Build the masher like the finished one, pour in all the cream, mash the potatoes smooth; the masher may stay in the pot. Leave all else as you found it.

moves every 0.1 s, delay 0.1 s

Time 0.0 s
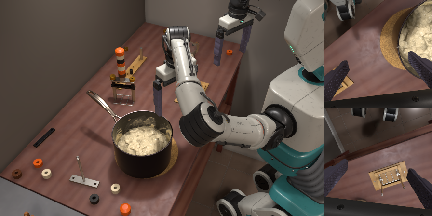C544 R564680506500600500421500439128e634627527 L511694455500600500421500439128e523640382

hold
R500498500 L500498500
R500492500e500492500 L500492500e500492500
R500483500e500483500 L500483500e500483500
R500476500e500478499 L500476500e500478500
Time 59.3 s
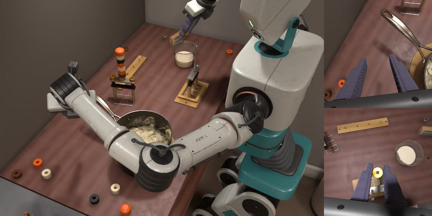C544 R522667526468590531569500572022e599605559 L430689436486585551598505520048e497644355

R506521462 L459506462501481500500
R503539477 L458506463501481500500e499500501
R501548491 L458506463501482501500e497499503
R500551498 L457510466500481501500e495501506
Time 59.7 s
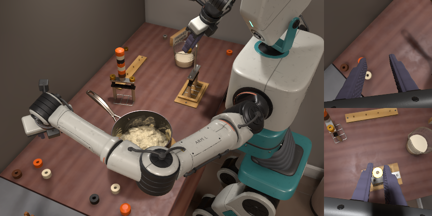C544 R524678513468590531569499572022e591601550 L412691420473584547589503546048e497646354

R500546499 L457517470501479500500e491502510
R500535500 L457525479501479500500e489504514
R500523500 L459533489501479500500e486504519
R500511500 L464539499501479501500e483503522
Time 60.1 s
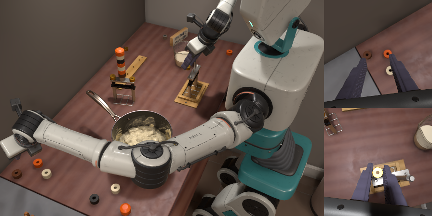C544 R524696513468590531569500572022e584605549 L394700408460584538571502570048e493647359

L468542506501481501500e483506525
L472541510501483501500
L476537510501485500500
L482527508501489500500e488516522
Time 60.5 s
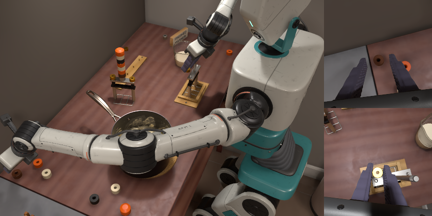C544 R524697513468590530569500572022e582605549 L380718410451583527549501587048e486649370

L488518506501493501500
L495509503500496501500
hold
L500500501
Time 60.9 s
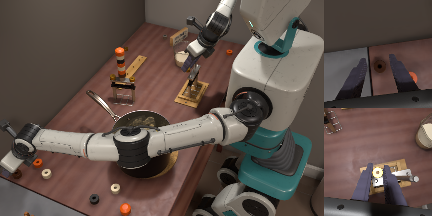C544 R524697513468590530569500572022e582605549 L376724412449583522540500592048e482654377

hold
R501500499
R505502496
R508504493
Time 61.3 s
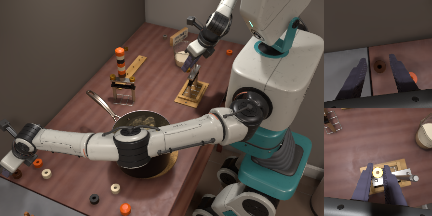C544 R524697512468590530569500572022e582605549 L376725412449583522540500591048e482654377

R507505493
R505505494
R503505496
R502505498
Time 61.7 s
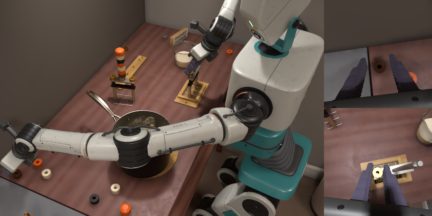C544 R527700510468590531569500572022e581605548 L376725412449583522541500591048e482654377

R501505500
R500505500500500500510
R499503500500500500505
R500501500
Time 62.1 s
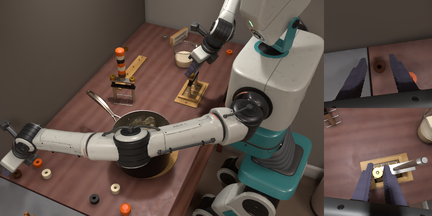C544 R527702509468590531569500572022e580605547 L376725412449583523541500591048e482654377

R500500500
hold
hold
hold
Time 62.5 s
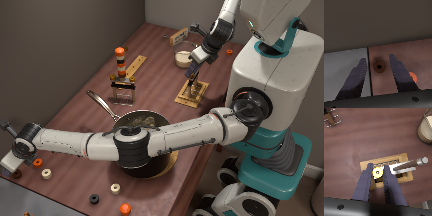C544 R527702509468590531569500572026e580605547 L376724412449583523541500591048e482654377

hold
hold
hold
R501501499494500494500
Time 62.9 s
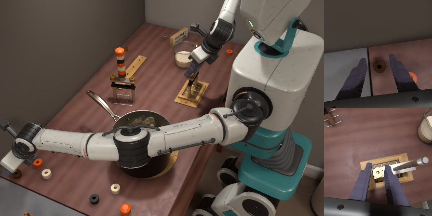C544 R527702509468590530569500572027e580605547 L376725412449583523541500591048e482654377

R502502498488500488500
R502502499486500486500
R502502498486500485500
R502501498486500485500
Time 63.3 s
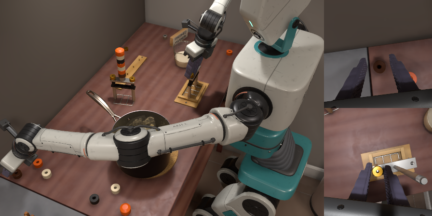C544 R528703509484598515569500572027e581611555 L376724412449583522541500591048e482654377

R501501498487500487473
R501501499492500492500
hold
hold
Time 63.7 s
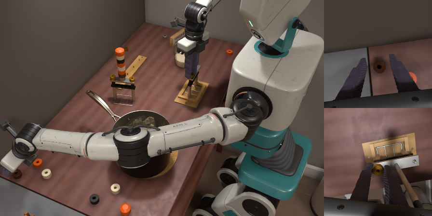C544 R529703508500600500569500572024e580619561 L376725412449583522541500591048e482654377

hold
hold
R500500500500522500500
R500500500500545500500e503484490
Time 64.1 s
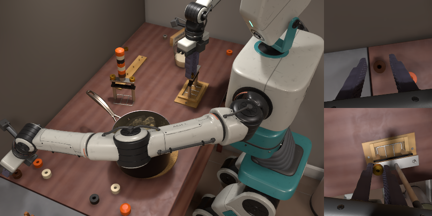C544 R529703508500600500569500572022e580620561 L376725412449583522541500591048e482654377

R500500500501553500500
R500500500501553500500
R500500500500553500500 L500500500
R500501500500552500500
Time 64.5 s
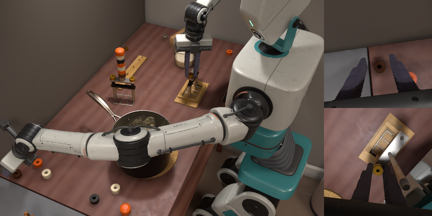C544 R529703508500600500600500498022e581613557 L376725412449583523541500591048e482654377

R500501500500546500500
R500501500500540499500e503486485
R500501499500534499510e505476473
R500501499500520500505e505479475
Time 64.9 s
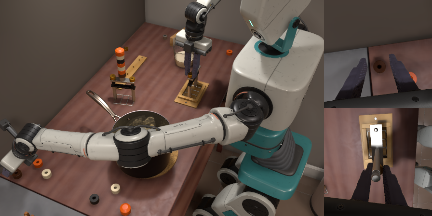C544 R529703508500600500577500437022e583606551 L376724412449583522541500591048e482654377

R500501500500507500500
hold
hold
hold
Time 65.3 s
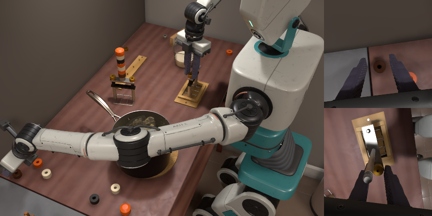C544 R529703508500600500569500428027e584601545 L376724412449583522541500591048e482654377

hold
hold
R500500500500477500500
R500500500500454500500
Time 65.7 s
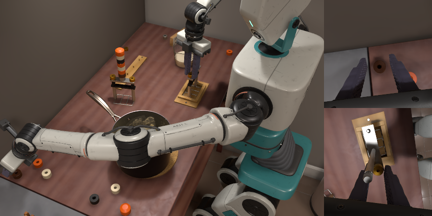C544 R529703508500600500572500431027e584601545 L376724412449583523541500591048e482654377

R499500501500446500500
R499499500500446500500
R500500500500446501500
R500500500500446501500
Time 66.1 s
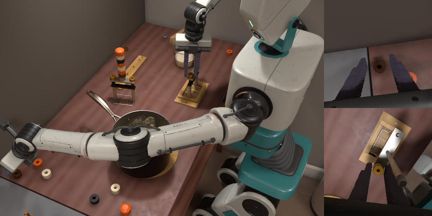C544 R528703508500600500600500504027e582608553 L376724412449583523541500591048e482654377

R500500500500445500500
R500500500500445500500e496515510
R500500500500446500500
R500500500500446500500
